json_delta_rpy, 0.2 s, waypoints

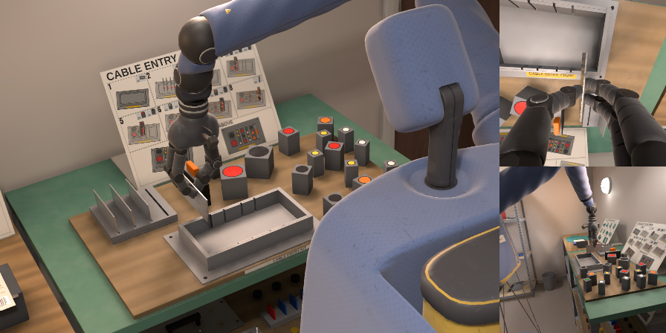R 733 117 1012, 3 10 -99, -9 99 9, 0, tips 0 -10 176, 15 10 178, -15 9 178. Camera -682 598 1972, 78 -34 -53, -44 -90 -7

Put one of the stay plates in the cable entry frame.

{"arm": {"position": {"x": -44.0, "y": -18.6, "z": 0.0}, "rotation": {"roll": 0.6, "pitch": 0.3, "yaw": 0.2}, "thumb": {"thumb_x": 0.0, "thumb_y": 21.8, "thumb_z": -11.8}, "index": {"index_x": 0.0, "index_y": -18.1, "index_z": -8.1}, "middle": {"middle_x": 0.0, "middle_y": -17.0, "middle_z": -7.8}}}
